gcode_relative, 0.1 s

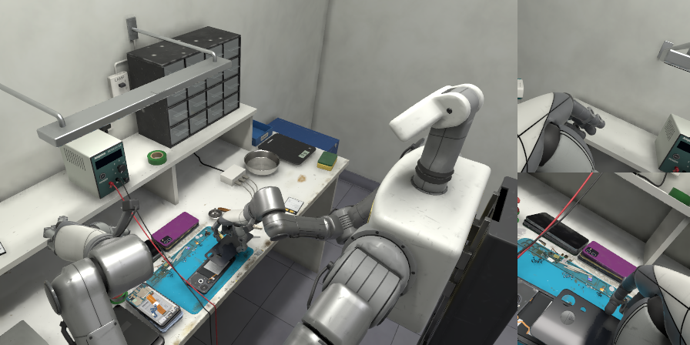R 528 29 57, 0 13 -99, 100 0 0, 39, tips 13 13 127, 16 88 128, 7 48 70, -11 45 62. L 575 404 396, 52 -64 -57, -81 -59 -8, 104, tips 9 10 133, 25 -112 135, 7 -113 135, -11 -113 131. Camera -2 705 964, 44 -68 -59, -82 -57 5

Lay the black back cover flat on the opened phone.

T1 G91 G1 X0.4 Y18.9 Z-4.7 A0.3 B0.3 C1.7 S24.0
